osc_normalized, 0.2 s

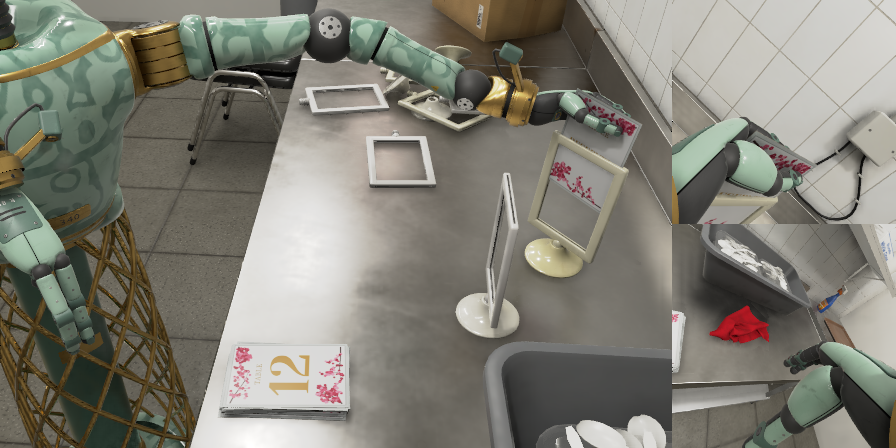R 373 -88 239, 0 0 -100, 100 0 0, 81, tips 13 -10 103, 18 89 104, 3 90 105. L 537 584 250, 99 -17 -4, -16 -98 9, 6, tips 13 -30 105, 18 -48 106, 4 -51 105. Camera 864 -177 663, -60 52 -61, 65 76 0

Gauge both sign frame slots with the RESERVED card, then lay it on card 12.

[0.000, 0.000, 0.000, 0.000, 0.000, 0.000, -1.00, 0.000, 0.000, 0.000, 0.000, 0.000, 0.000, 0.000, 0.000, 0.000, 0.000, 0.000, 0.000, 0.000, 0.000, 0.000, 0.99, 0.000, -0.018, 0.000, 0.000, 0.024, 0.001, 0.000, 0.015, 0.004]
